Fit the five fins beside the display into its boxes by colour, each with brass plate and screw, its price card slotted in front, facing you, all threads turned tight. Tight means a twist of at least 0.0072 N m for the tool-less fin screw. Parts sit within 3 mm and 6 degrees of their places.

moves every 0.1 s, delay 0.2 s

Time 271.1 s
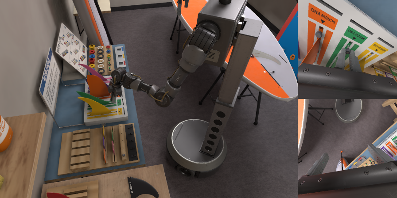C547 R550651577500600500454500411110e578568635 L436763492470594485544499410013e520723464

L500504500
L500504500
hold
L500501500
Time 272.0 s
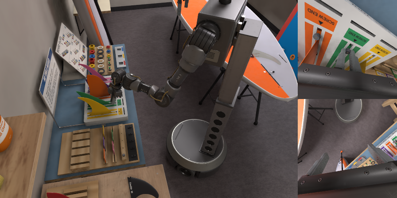C547 R550651577500600500454500411110e578568635 L435765492470594484544499410013e520723464

L500501501502519500510
L501501501501513500503
hold
hold
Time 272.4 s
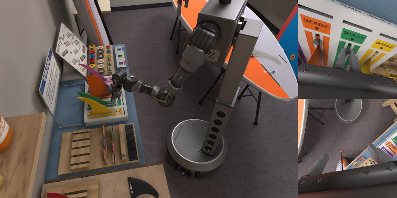C547 R550651577500600500454500411110e578568635 L435765492467594493521500402017e524726467

hold
hold
hold
L500499500
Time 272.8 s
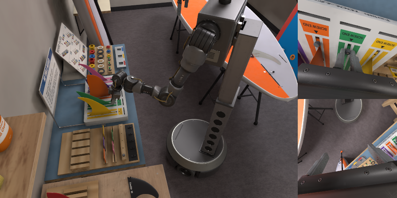C547 R550651577500600500454500411110e578568635 L435766492467594495517500401016e525726467

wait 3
L499501497500500501500
L499502496500500502500
L509501498500500502500
L519501502
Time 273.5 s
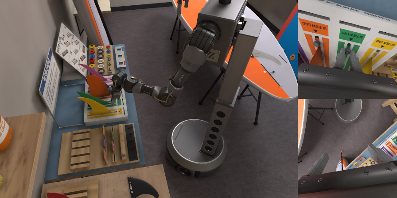C547 R550651577500600500454500411110e578568635 L435766492466594495517500401016e525726467

L517501505
L504500506
L484500502
L471500498
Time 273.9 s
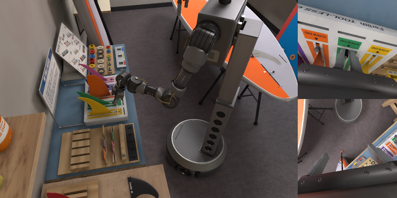C547 R550651577500600500454500411110e578568635 L440766493465593495517501401016e530727465

L477500493
L494500493
L516500497
L530499503
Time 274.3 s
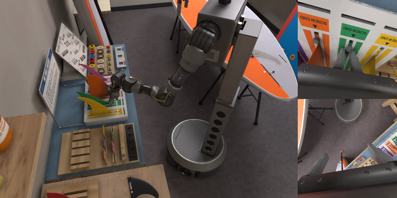C547 R550651577500600500454500411110e578568635 L431766492465594494517500401016e523725467

L524499507
L508500507
L484501502
L471501497
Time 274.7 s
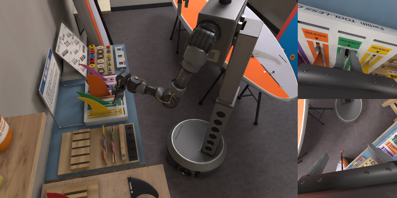C547 R551651577500600500454500411110e578568635 L440766493465593495517501401016e529727465

L476500493
L494500493
L517499497
L530499503
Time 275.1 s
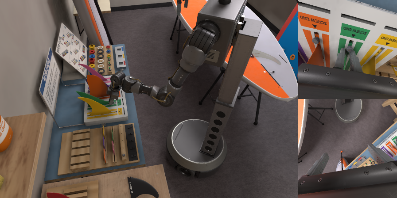C547 R549651577500600500454500411110e578568635 L432766491465594494517500401016e523725467

L524499507
L507500507
L484500502
L471501497
